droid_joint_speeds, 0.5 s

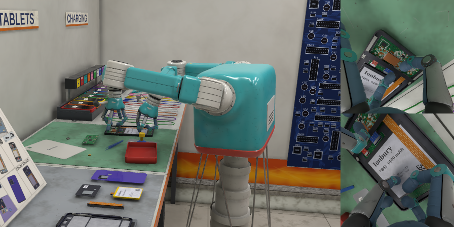R joints 92 21 -77 107 65 -84 -94, 407 48 820, 35 13 -93, -88 -31 -37, 6, tips 0 0 123, 19 0 91, 0 19 91, -19 0 91. L joints 99 32 -88 76 -79 79 77, 522 67 827, 0 0 -100, 97 24 0, 15, tips 0 15 111, 96 0 109, 0 -14 111, -96 0 108. Torso joints 318. Base. Camera -283 1464 1303, 35 -90 -25, -93 -38 4

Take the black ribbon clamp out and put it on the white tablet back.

[0.00, 0.00, 0.00, 0.00, 0.00, 0.00, 0.00, 0.94, 0.000, 0.002, 0.000, 0.000, 0.000, 0.000, 0.000, 0.000, 0.000, 0.000, 0.000, 0.000, 0.02, -0.07, -0.01, 0.02, 0.00, -0.01, 0.27, 0.88, 0.000, 0.000, 0.000, 0.000, 0.000, 0.000, 0.000, 0.000, 0.000, 0.000, 0.000, 0.000, 0.000, 0.000, 0.000, 0.000]
